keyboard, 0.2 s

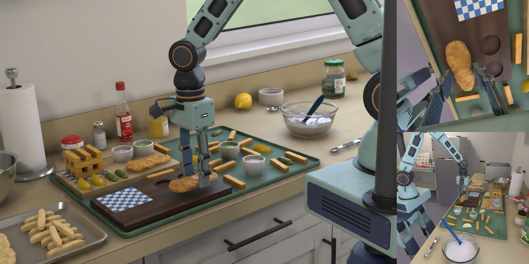R -34 483 1140, 0 100 1, -58 -1 81, 50. Base. Camera 541, -2 32 95, 100 6 0

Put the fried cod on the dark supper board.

> d3 f6 s1 e1 x2
